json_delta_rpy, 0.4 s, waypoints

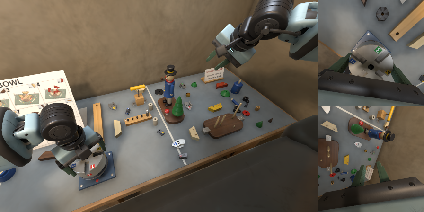R 476 -376 321, 58 0 -81, 70 49 51, 33. L 388 127 95, 0 1 -100, 49 -87 -1, 104. Base. Head -20 45. Camera 108 -28 571, 66 -24 -71, -35 -94 0

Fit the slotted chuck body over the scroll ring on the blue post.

{"right": {"position": {"x": -0.7, "y": 0.0, "z": 0.8}, "rotation": {"roll": -0.3, "pitch": 0.0, "yaw": -0.2}}, "left": {"position": {"x": 0.0, "y": 0.0, "z": -6.0}, "grip": 0.85}, "base": {"forward": -0.3, "left": -0.1, "turn_left": 0.0}, "head": {"pan": 0.1, "tilt": 0.0}}
